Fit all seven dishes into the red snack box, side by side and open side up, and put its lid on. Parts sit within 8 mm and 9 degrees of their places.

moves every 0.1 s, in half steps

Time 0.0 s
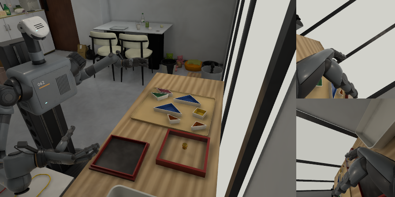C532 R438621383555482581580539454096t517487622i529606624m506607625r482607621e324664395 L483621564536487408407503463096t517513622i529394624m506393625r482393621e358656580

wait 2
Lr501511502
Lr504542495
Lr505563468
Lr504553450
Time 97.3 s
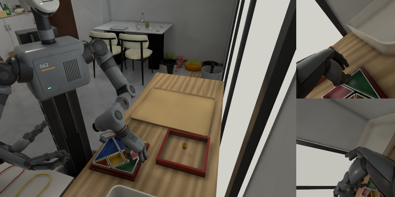C532 R429592352577482562563539433096t517487622i529606623m506607625r482607621e324635397 L484665395499600499407499537027t517475623i526431624m506431624r487459566e467637493

L571450533496508490500
L590474540495510486500e541484558
L596490544493512484500e539482566
L596498544493512484500e531482571
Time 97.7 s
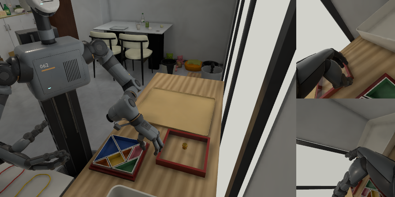C532 R429592352577482562563539433096t517487622i529606623m506607625r482607621e324635397 L499658401507600496410508543043t517483623i526423624m506423624r487459567e475633504

L596500544493512486500e525480569
L594500542493512486500e521478565
L594504542491512486500e517478563
L594510542491512486500e511478560
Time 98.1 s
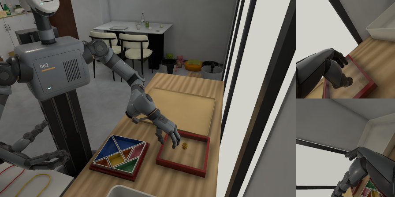C532 R429592352577482562563539433096t517487622i529606623m506607625r482607621e324635397 L523658411517598489417520552043t517483623i526423624m506423624r487459567e480628518

L592516542491512486500e506480552
L578518537493510488500e504484540
L557518528494506490500e501492526
L535512515496504494500
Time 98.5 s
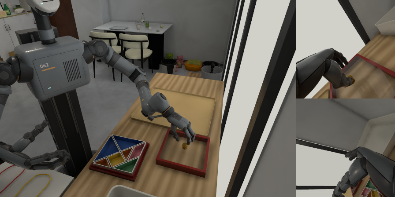C532 R429592352577483562563539433096t517487622i529606623m506607625r482607621e324635397 L539661418523596483423529556043t517483623i526423624m506423624r487459567e481625527

L514506505
hold
hold
L498502504
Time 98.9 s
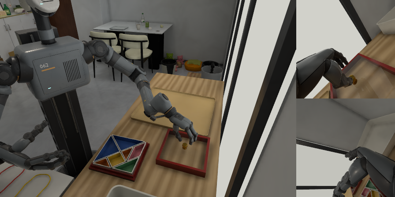C532 R429592352577482562563539433096t517487622i529606623m506607625r482607621e324635397 L542662419525595482424531557043t517483623i526423624m506423624r487459567e481625527

L498506508
L498510510
L498516510t500498500i500502500m500502500
L498526506t500495500i500501500m500501500
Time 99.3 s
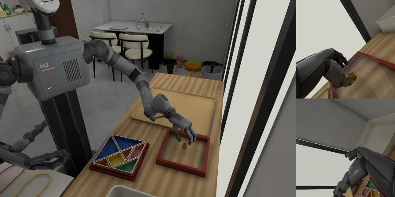C532 R429592352577482562563539433096t517487622i529606623m506607625r482607621e324635397 L542664421525595482424531557043t517483623i526423624m506424624r487459567e480625529

L500536502t501488499i500505500m500505499r500500498
L500536500t500496500m500504500r500501500
L500528500t500497500i500504500m500504500
L498516500t500499501i500504501m500504501r500500501
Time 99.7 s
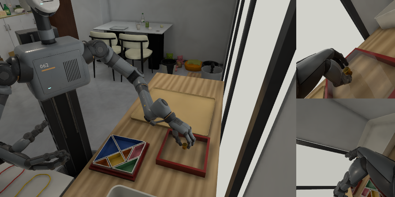C532 R429592352577482562563539433096t517487622i529606623m506607625r482607621e324635397 L542672421525595482424531557030t517475623i526428624m506429624r487460567e478628528

Li500504500m500504500
Lt500498500i500505500m500504500
Lt500496500i499506500m500505500
hold
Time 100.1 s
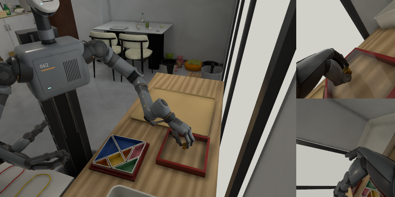C532 R429592352577482562563539433096t517487622i529606623m506607625r482607621e324635397 L541672421525595482424531557022t517472623i525433625m506434624r487460567e477628528

Lt500497500i500499500m500505500
Li500503499m500501499
Lt501484495i499511497m500508497r500500498
Lt503471488i498518494m500514493r500500497
Lt503473490i499516495m500513495
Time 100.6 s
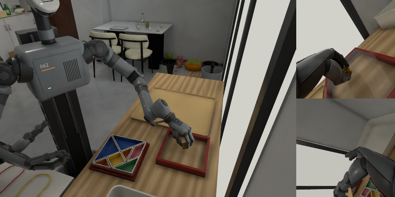C532 R429592352577482562563539433096t517487622i529606623m506607625r482607621e324635397 L541672421525595482424531557016t517469623i525435624m506437624r487460565e477628528

L500494500t503473489i499516495m500513495r500500497
L500486500t503473489i499516495r500500497
L500470500t504470487i499517494m500513494
L500452498t505467485i498519493m500515493r500500497
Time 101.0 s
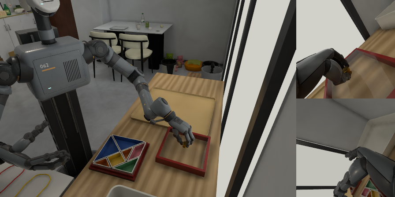C532 R429592352577482562563539433096t517487622i529606623m506607625r482607621e324635397 L541668421525595482424531557016t516469623i525435625m506437624r487460561e478627528

L500440498t506464483i498521492m500517492
L498440500r500500497
L498460502r500499497e512484505
Le508490504
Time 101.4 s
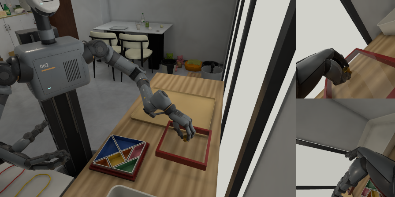C532 R429592352577482562563539433096t517487622i529606623m506607625r482607621e324635397 L541659421525595482424531557016t516468623i525436625m506437624r487459558e481624529

hold
Lr500499499
L498496500
L486492499
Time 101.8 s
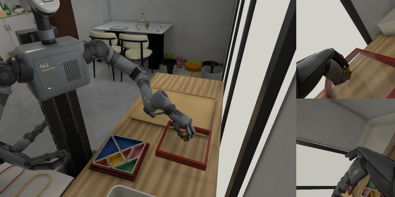C532 R429592352577482562563539433096t517487622i529606623m506607625r482607621e324635397 L541659421525595482424531557016t516468623i525436625m506437624r487458557e481623530

L470488499
L450486498498498500500
L434486497
L416486496500498500500
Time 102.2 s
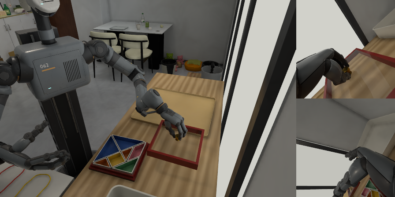C532 R429592352577482562563539433096t517487622i529606623m506607625r482607621e324635397 L529656421525595481423531556016t516468623i525436625m506437624r487458557e479626531

L402488494500498500500
L398492494500496500500e474524501
L396498494e472524497
L396498494498498498500e470526493
